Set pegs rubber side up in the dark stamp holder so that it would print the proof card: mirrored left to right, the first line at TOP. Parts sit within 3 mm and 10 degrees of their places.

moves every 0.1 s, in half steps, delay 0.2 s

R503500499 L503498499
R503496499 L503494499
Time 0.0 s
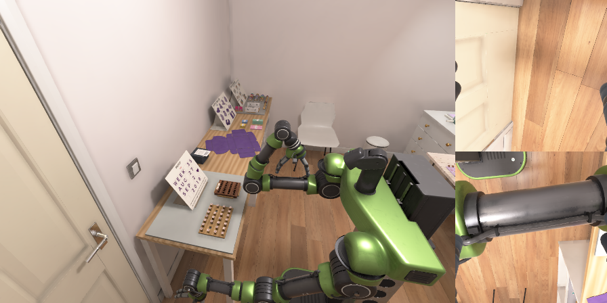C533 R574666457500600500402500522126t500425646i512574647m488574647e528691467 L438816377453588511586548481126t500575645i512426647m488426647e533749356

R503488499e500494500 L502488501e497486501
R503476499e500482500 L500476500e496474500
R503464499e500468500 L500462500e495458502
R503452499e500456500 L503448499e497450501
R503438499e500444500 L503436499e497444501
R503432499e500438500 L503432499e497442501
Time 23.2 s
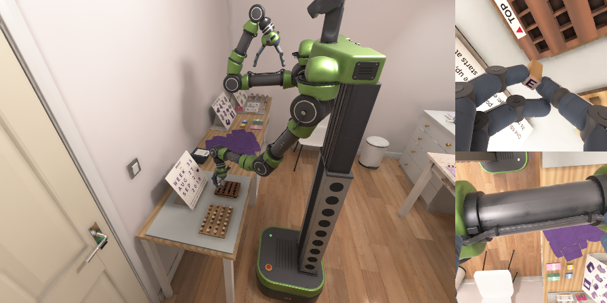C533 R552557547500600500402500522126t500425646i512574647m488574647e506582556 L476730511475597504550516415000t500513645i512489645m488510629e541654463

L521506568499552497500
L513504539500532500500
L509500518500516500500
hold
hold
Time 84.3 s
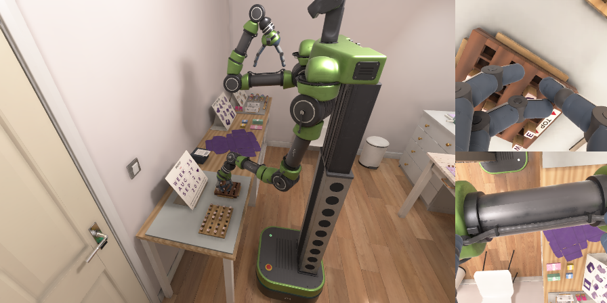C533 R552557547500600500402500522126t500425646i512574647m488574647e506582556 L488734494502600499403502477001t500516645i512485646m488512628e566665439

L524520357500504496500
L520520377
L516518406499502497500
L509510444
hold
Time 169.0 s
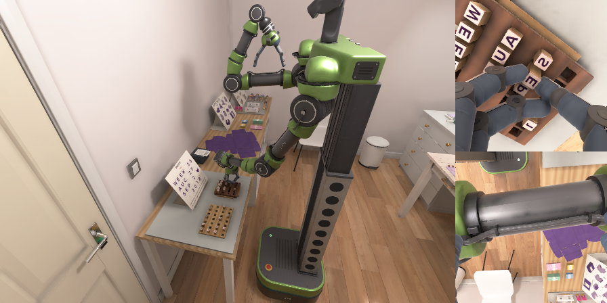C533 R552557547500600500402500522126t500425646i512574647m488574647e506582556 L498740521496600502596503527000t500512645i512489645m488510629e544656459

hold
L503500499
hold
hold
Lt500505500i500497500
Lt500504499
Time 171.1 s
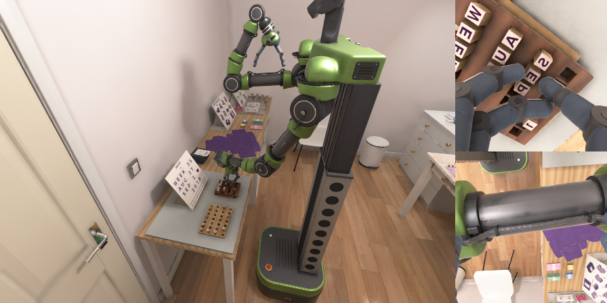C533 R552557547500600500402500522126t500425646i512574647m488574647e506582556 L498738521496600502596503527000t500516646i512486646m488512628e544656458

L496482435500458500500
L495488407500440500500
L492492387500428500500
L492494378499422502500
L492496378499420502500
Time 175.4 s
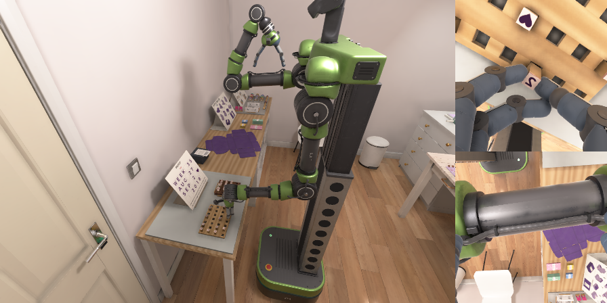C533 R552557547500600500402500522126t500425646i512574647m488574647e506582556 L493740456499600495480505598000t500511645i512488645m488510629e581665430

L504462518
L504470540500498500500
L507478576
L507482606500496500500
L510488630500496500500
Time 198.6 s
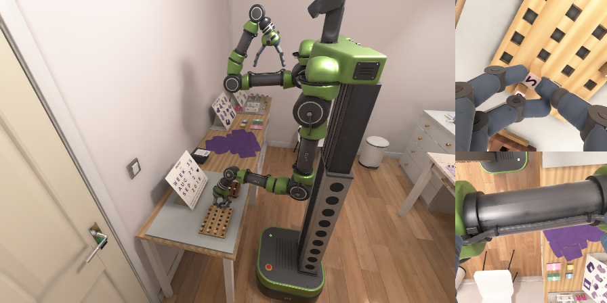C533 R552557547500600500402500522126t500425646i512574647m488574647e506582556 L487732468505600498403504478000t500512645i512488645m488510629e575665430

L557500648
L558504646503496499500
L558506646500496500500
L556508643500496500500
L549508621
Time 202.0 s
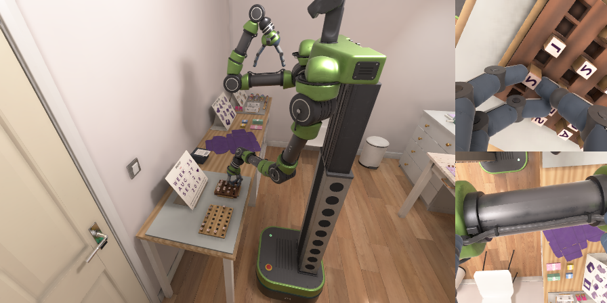C533 R552557547500600500402500522126t500425646i512574647m488574647e506582556 L504740518508600497403507475000t500512645i512488645m488510629e561662452

Lt500501500i500497500
Li500499501
Li500502501
hold
Li500502501
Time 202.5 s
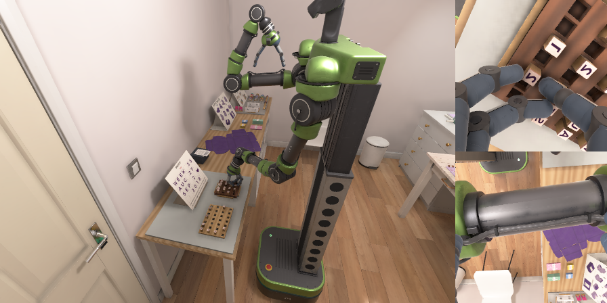C533 R552557547500600500402500522126t500425646i512574647m488574647e506582556 L504740518508600497403507475001t500516645i512484645m488512628e561662452

Li500500501
Li500499501
Li500499501
hold
hold
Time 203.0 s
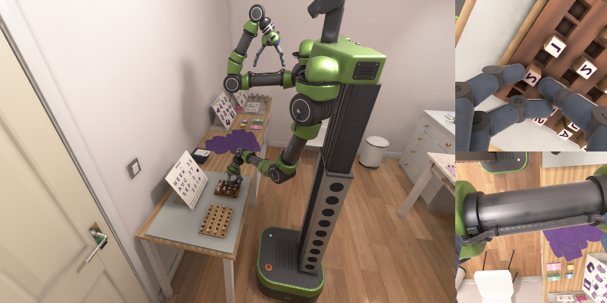C533 R552557547500600500402500522126t500425646i512574647m488574647e506582556 L504740518508600497403507475000t500516645i512485646m488512628e561662452

L503492499
L503482499
L503472499
L500468496
L493470478
L484476458
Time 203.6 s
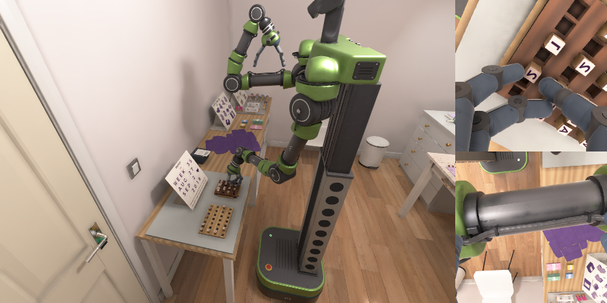C533 R552557547500600500402500522126t500425646i512574647m488574647e506582556 L505738518507600497403507475000t500516645i512485647m488512628e561662452

L467482421502502501500
L452488391501504503500
L443494368501504503500
L440500357501506503500
L439512355
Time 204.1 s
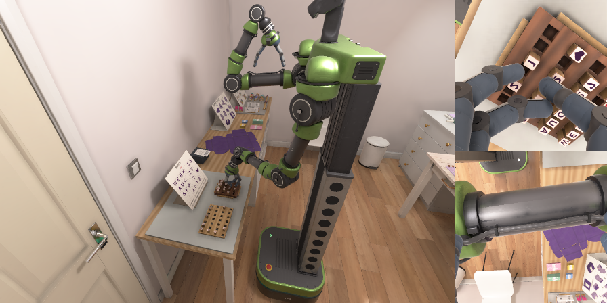C533 R552557547500600500402500522126t500425646i512574647m488574647e506582556 L499734506507600498403506476000t500516645i512485647m488512628e565664442

L439522359501506503500
L448528380
L462526410
L477518445501502503500
hold
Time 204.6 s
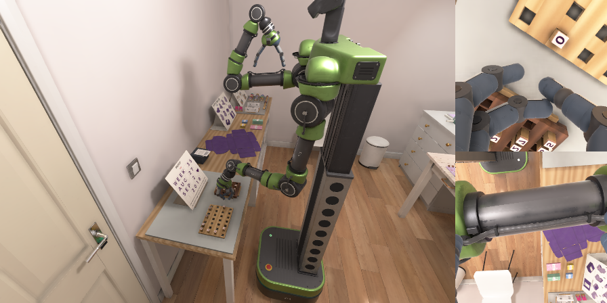C533 R552557547500600500402500522126t500425646i512574647m488574647e506582556 L487738478506600499402506480000t500516645i512485647m488512628e570665433

hold
hold
hold
L503498499
L503500499
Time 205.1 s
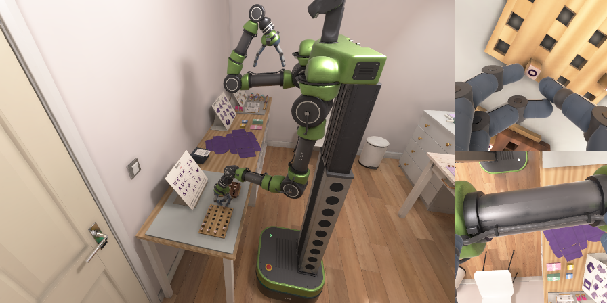C533 R552557547500600500402500522126t500425646i512574647m488574647e506582556 L486739475505600499402505480000t500516645i512485647m488512628e571665432

L503510499
L503520499
L502526501
L502524501
L500516500
L501508498
hold
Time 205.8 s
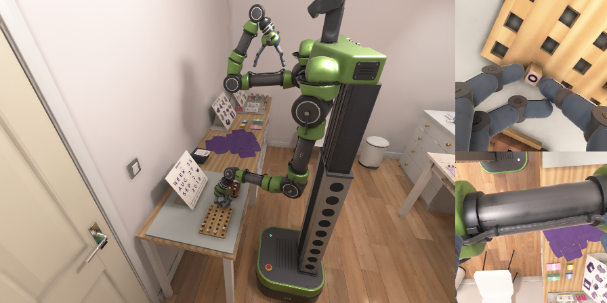C533 R552557547500600500402500522126t500425646i512574647m488574647e506582556 L486743475505600499402505480000t500516645i512485647m488512628e570665433

hold
L503500499
hold
Lt500496501i500504500
Lt500493498i500507497
Lt500492498i500507498
Lt500491497i500507497
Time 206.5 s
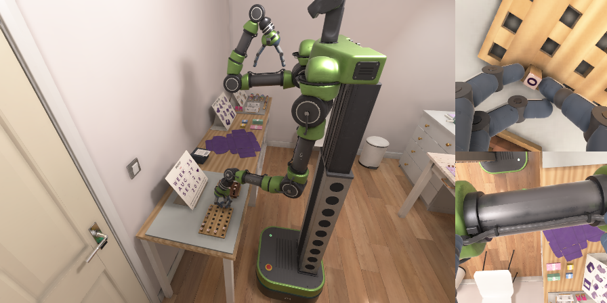C533 R552557547500600500402500522126t500425646i512574647m488574647e506582556 L486744475505600499402505480000t500514646i512487647m488511628e570665433

Lt500491496i500507497
Lt500491496
hold
hold
Li500508497
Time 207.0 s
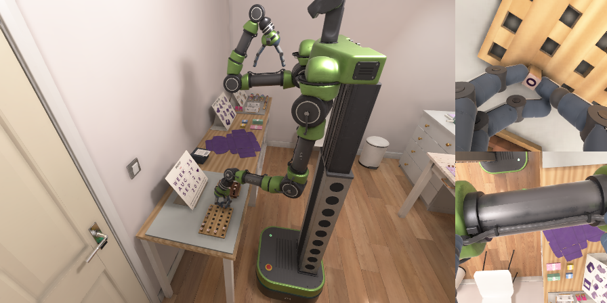C533 R552557547500600500402500522126t500425646i512574647m488574647e506582556 L486744475505600499402505480000t500512645i512489646m488510629e570665433

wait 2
L503492499
L503484499
L503472499
L503462499
L501456498
L502454501
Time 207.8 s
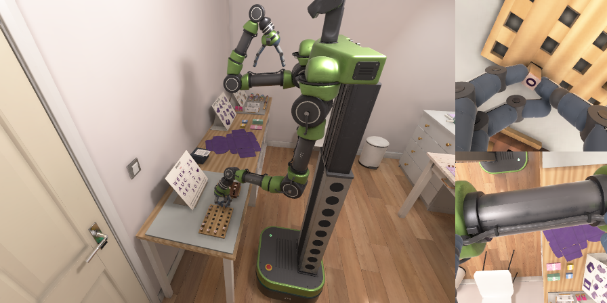C533 R552557547500600500402500522126t500425646i512574647m488574647e506582556 L486740475505600499402505480000t500512645i512489646m488510629e571665433

L508460515500498500500
L517468536
L534476568500496500500
L546482597500496500500
L558490617500494500500
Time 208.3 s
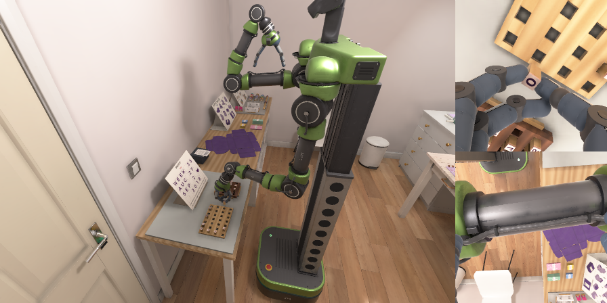C533 R552557547500600500402500522126t500425646i512574647m488574647e506582556 L488733479505600499402505479000t500512645i512489646m488510629e571665433

L562496626500494500500
L563502629500494500500
L562506623501494498500
L551508604
L539508580
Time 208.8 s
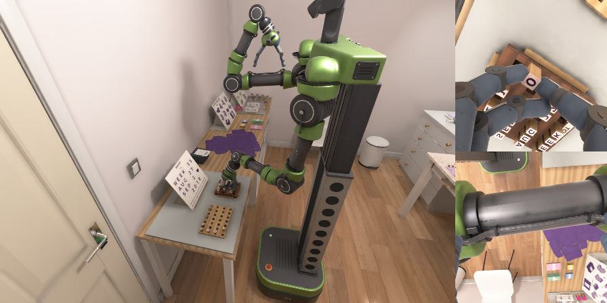C533 R552557547500600500402500522126t500425646i512574647m488574647e506582556 L498733503505600498403504475000t500512645i512489646m488510629e566664441

L525504547
L515502524
hold
hold
hold
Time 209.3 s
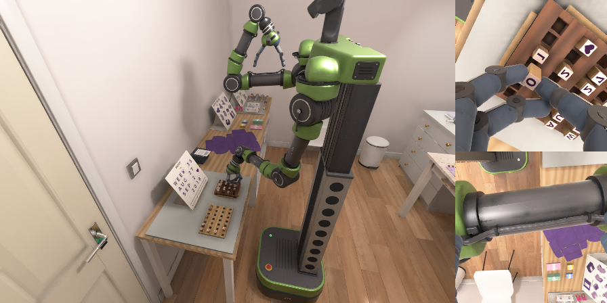C533 R552557547500600500402500522126t500425646i512574647m488574647e506582556 L503734514506600499403505474000t500512645i512489646m488510629e563663447

hold
L501508498498496499500
L501516498
L501522498496496498500
L500522500498498499500
L500520500
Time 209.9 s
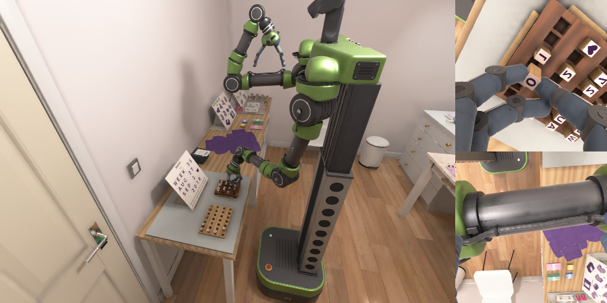C533 R552557547500600500402500522126t500425646i512574647m488574647e506582556 L503735514506600498404506473000t500512645i512489646m488510629e563663448

L501518498
L501514498
L503512499
L503510499
L503510499
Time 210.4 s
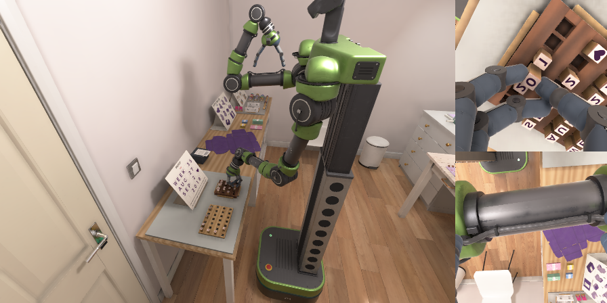C533 R552557547500600500402500522126t500425646i512574647m488574647e506582556 L503739514507600498404506472000t500512645i512489646m488510629e562663449

L501508498
L501504498
hold
hold
Lt500504500i500496500
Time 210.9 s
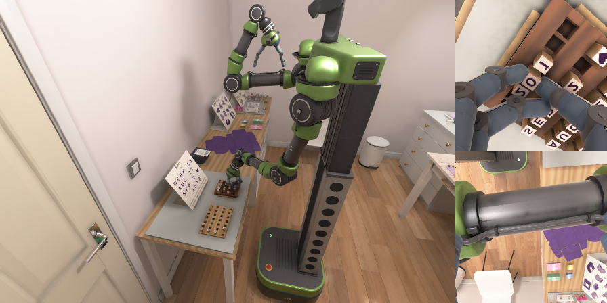C533 R552557547500600500402500522126t500425646i512574647m488574647e506582556 L503741514507600498404506472000t500512645i512489646m488510629e562663449

Li500497499
Lt500504499i500497499
Lt500501500i500497500
Li500499501
Li500501501
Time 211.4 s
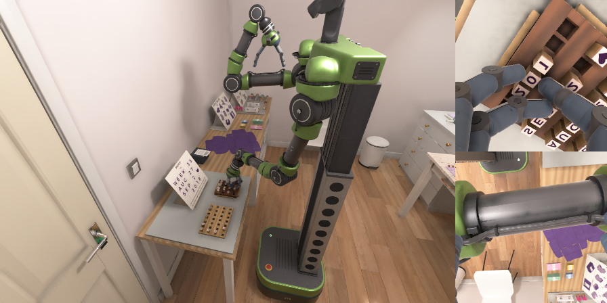C533 R552557547500600500402500522126t500425646i512574647m488574647e506582556 L503741514507600498404506472000t500516644i512486645m488512628e562663449

Li500501501
hold
Lt500500501
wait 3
L501490498
L501482498
L501472498
L500468496
L491470482
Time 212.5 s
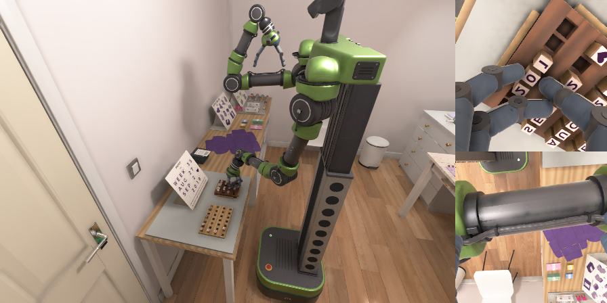C533 R552557547500600500402500522126t500425646i512574647m488574647e506582556 L503739514507600498404506472000t500516646i512485646m488512628e562663449

L478476461
L456484429500502500500
L434488402
L422492382502504501500
L416494372501504503500
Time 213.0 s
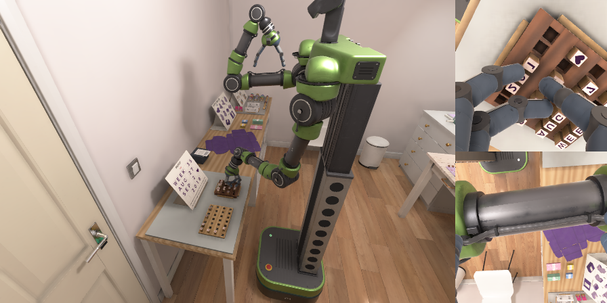C533 R552557547500600500402500522126t500425646i512574647m488574647e506582556 L499735508507600498404506473000t500516646i512485646m488512628e563664444

L415496366501504503500
L414498368501504503500
L414498368499504502500
L413500370499504502500
L414504368499504502500
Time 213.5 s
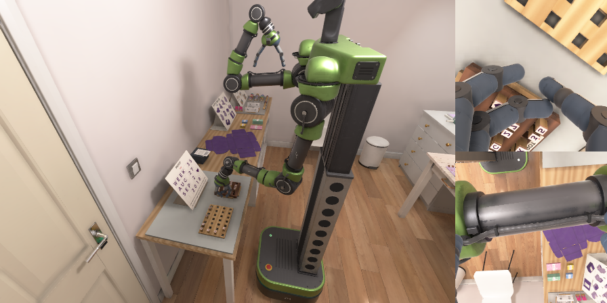C533 R552557547500600500402500522126t500425646i512574647m488574647e506582556 L481734480507600499403506476000t500516646i512485646m488512628e565665437

L414510368501504503500
L414516368500504504500
L416520372500504504500
L429520390498504504500
L446518417499504502500
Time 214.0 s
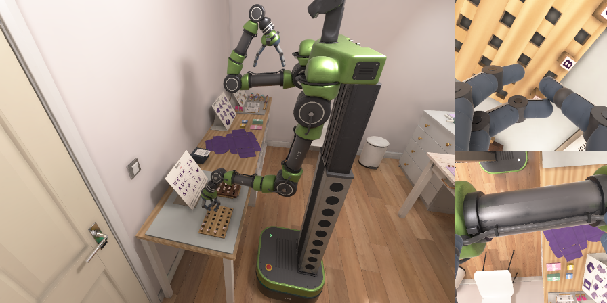C533 R552557547500600500402500522126t500425646i512574647m488574647e506582556 L465736457506600499403506478000t500516646i512485646m488512628e560664435

L470512450
hold
L498500492
hold
hold
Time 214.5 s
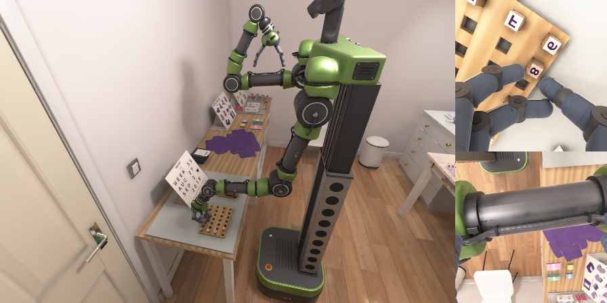C533 R552557547500600500402500522126t500425646i512574647m488574647e506582556 L457739443505600499402505480000t500516646i512485646m488512628e555663434

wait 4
L502498501
hold
hold
L502510501
L502522501
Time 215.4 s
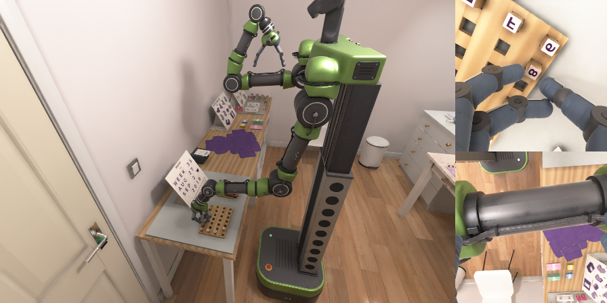C533 R552557547500600500402500522126t500425646i512574647m488574647e506582556 L457739443505600499402505480000t500516646i512485646m488512628e555663434

L502528501
L502524501
L502514501
L503508499
hold
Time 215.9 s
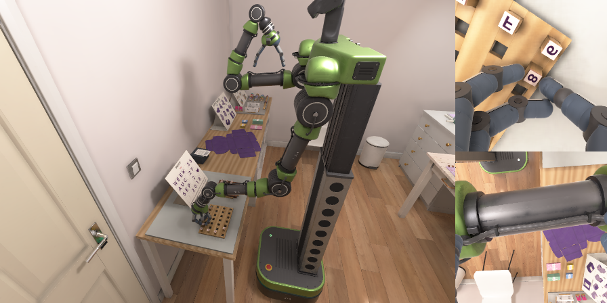C533 R552557547500600500402500522126t500425646i512574647m488574647e506582556 L457743444505600499402505480000t500516646i512485646m488512628e554663434

hold
hold
Lt500494499i500505499
Lt500491497i500507497
Lt500491497i500507497
Lt500491497i500507497
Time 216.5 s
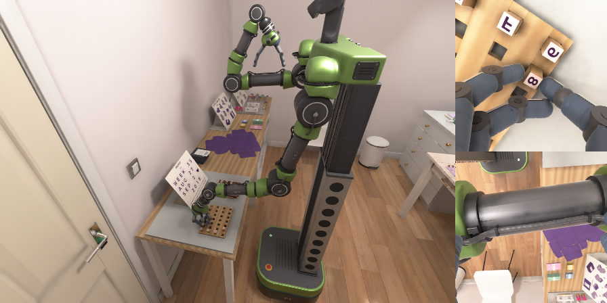C533 R552557547500600500402500522126t500425646i512574647m488574647e506582556 L457744444505600499402505480000t500513645i512488645m488511628e554663434

Lt500490496i500507497
hold
hold
hold
hold
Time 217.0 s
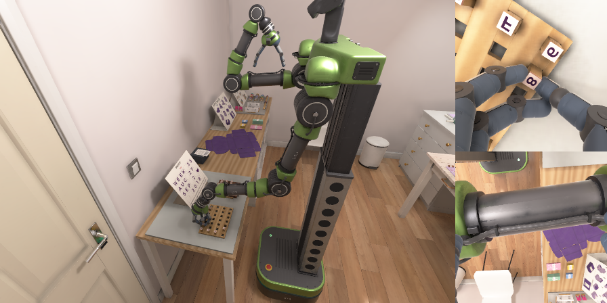C533 R552557547500600500402500522126t500425646i512574647m488574647e506582556 L457744444505600499402505480000t500512645i512489645m488510629e554663434

L503490499
L503482499
L502470501
L502462501
L502456501
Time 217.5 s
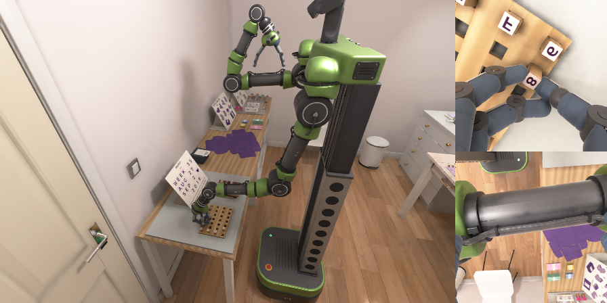C533 R552557547500600500402500522126t500425646i512574647m488574647e506582556 L457742444505600499402505480000t500512645i512489645m488510629e554663434

L504456502
L514462516
L530470537500498500500
L555476572
L575482601500496500500
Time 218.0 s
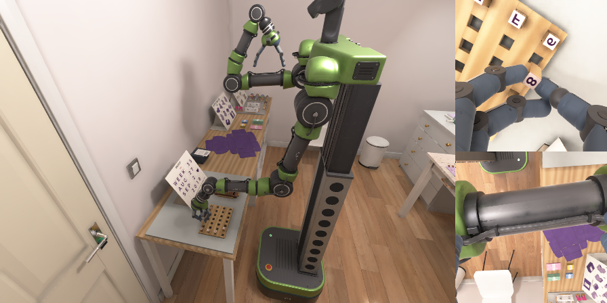C533 R552557547500600500402500522126t500425646i512574647m488574647e506582556 L458734446505600499402504480000t500512645i512489645m488510629e557664434

L592488621
L599492629500496500500
L602496633501496498500
L602498633501496498500
L602502633501496498500
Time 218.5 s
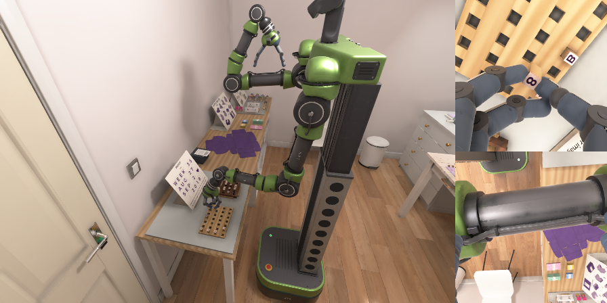C533 R553557547500600500402500522126t500425646i512574647m488574647e506582556 L474732468504600498403504477000t500512645i512489645m488510629e566665435

L602504633501496498500
L602506633501496498500
L598508631501496498500
L582508609
L564508584
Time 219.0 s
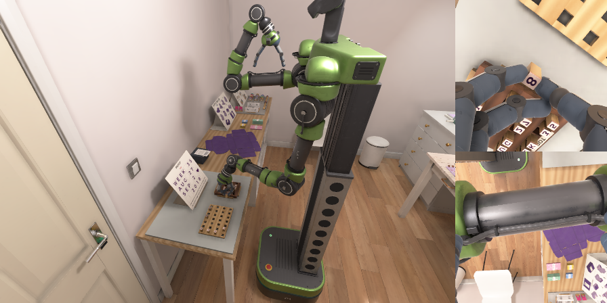C533 R552557547500600500402500522126t500425646i512574647m488574647e506582556 L495733497505600498403504475000t500512645i512489645m488510629e567665438

L539504550503498499500
hold
hold
hold
hold
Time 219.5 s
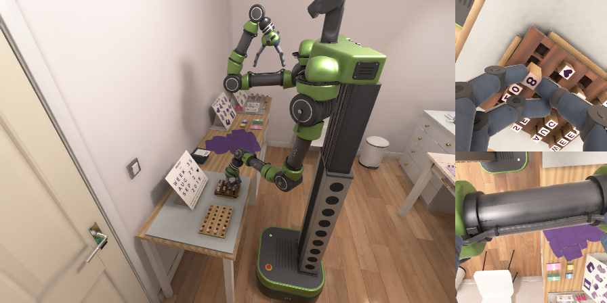C533 R552557547500600500402500522126t500425646i512574647m488574647e506582556 L501734506505600499404505474000t500512645i512489645m488510629e566664442

hold
L501508498498500499500
L501516498496500500500
L501522498
L500522500
L500520500
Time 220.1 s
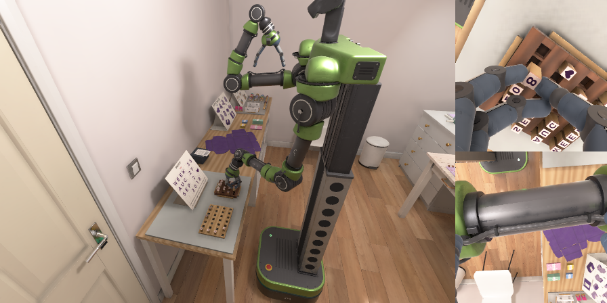C533 R552557547500600500402500522126t500425646i512574647m488574647e506582556 L501735506505600498404505474000t500512645i512489645m488510629e565664442

L503516499
L503514499
L503514499
L501514498
L501514498
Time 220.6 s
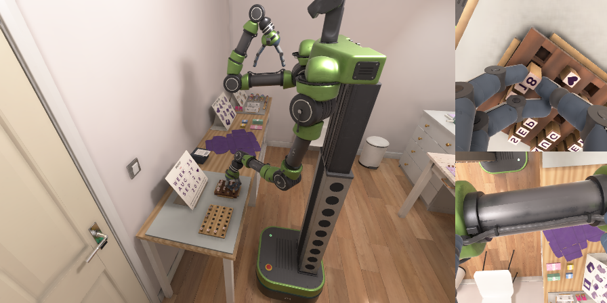C533 R552557547500600500402500522126t500425646i512574647m488574647e506582556 L501739506505600497404504473000t500512645i512489645m488510629e565664443

hold
hold
hold
hold
hold
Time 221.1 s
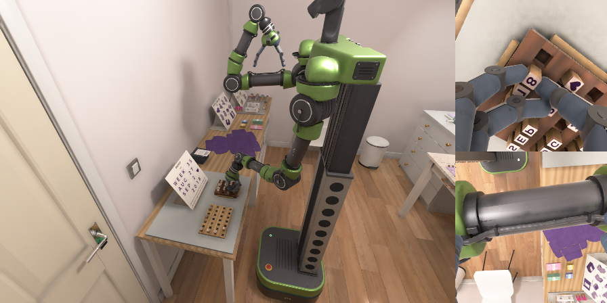C533 R552557547500600500402500522126t500425646i512574647m488574647e506582556 L501741506505600497404504474000t500512645i512489645m488510629e564664444

hold
hold
L502500496
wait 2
Lt500505500i500497500
Lt500504499i500497499
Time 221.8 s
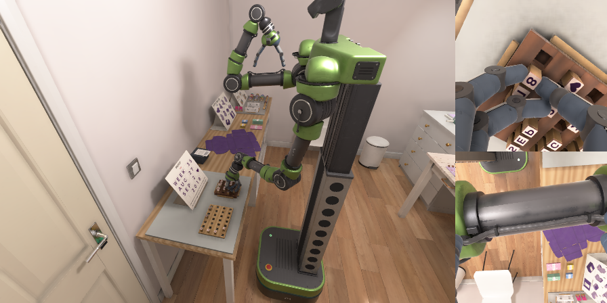C533 R552557547500600500402500522126t500425646i512574647m488574647e506582556 L501741506505600497404504474000t500512645i512489645m488510629e564664444

Li500497499
Lt500501500i500497500
Lt500500501i500499501
Li500501501
hold
Li500501501
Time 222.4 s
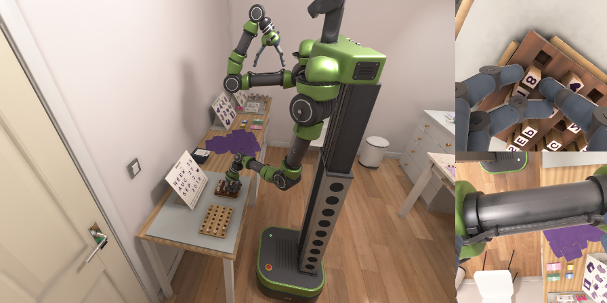C533 R552557547500600500402500522126t500425646i512574647m488574647e506582556 L501741506505600497404504474000t500516645i512486646m488512628e565664444

hold
Li500500501
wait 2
L503490499
L503482499
L503468499
L500456500498500499500
L496440507492500498500
L488426519483500498500
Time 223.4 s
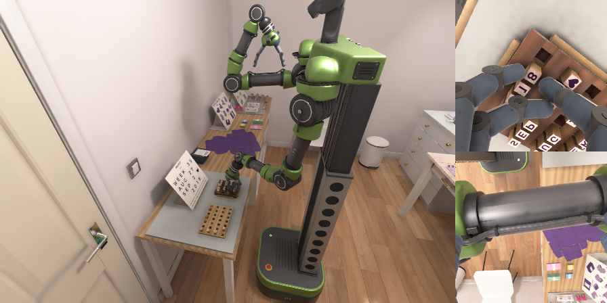C533 R552557547500600500402500522126t500425646i512574647m488574647e506582556 L501736506506600497404505474000t500516645i512486646m488512628e565664443

L481406531472498497500
L476392541464498495500
L472394549460496495500
L471406550458498494500
L475434543463498494500
